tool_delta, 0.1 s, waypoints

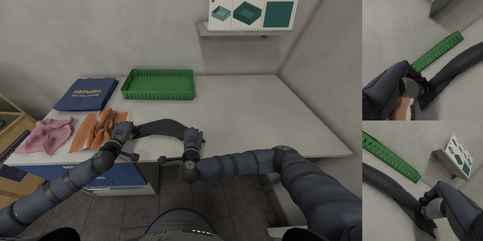R 39 512 354, 7 79 61, 9 -62 78, 0, tips 15 39 125, 22 51 126, 3 48 126, -13 47 122, -28 49 109. L -228 512 386, 8 78 62, -10 62 -77, 0, tips 14 -37 126, 22 -51 126, 3 -51 126, -12 -47 121, -27 -49 109. Base. Head 0 49. Camera 924, 0 75 66, 100 0 0

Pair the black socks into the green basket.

R500496500500500500501t506541477i497476489m502487493r500501500l500500500 L500504499500500500500t503477492i498513495m501507497r500500500l499500500 B500500500 E497500
